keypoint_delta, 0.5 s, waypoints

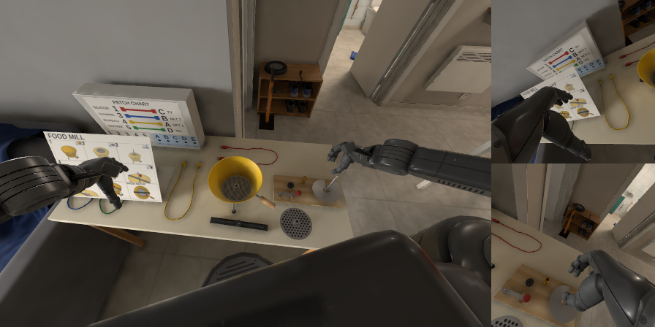R 315 521 369, -22 98 3, 14 1 99, 39, tips 15 20 124, 24 74 126, 6 74 125, -10 40 66, -21 39 60. L -351 438 238, 0 100 0, 27 0 -96, 96, tips 15 12 123, 21 -106 124, 4 -106 125, -13 -107 122, -28 -104 102. Base. Head -16 54. Camera 1467, 0 81 58, 100 0 0

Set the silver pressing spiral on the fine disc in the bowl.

R553558505511500486488499496t500500500i500499500m500500500r500500500l500501500 L500500501499500500499501500 B500500500
